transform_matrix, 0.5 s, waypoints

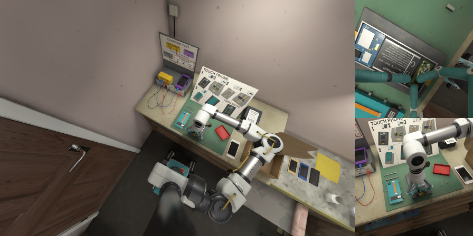R 409 5 820, -1 -1 -100, -100 7 1, 13, tips 0 -13 166, 11 6 166, -11 6 166. Camera 133 20 1756, 32 16 -93, 45 -89 0
matrix: -0.067 -0.998 -0.006 0.409 -0.998 0.067 -0.007 0.005 0.008 0.006 -1.000 0.820; gripper: 0.013; thumb: 0.000 -0.013 0.166; index: 0.011 0.006 0.166; middle: -0.011 0.006 0.166

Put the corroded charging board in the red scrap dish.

matrix: -0.067 -0.998 -0.006 0.408 -0.998 0.067 -0.007 0.005 0.007 0.006 -1.000 0.820; gripper: 0.005; thumb: 0.000 -0.007 0.168; index: 0.007 0.004 0.168; middle: -0.007 0.004 0.168
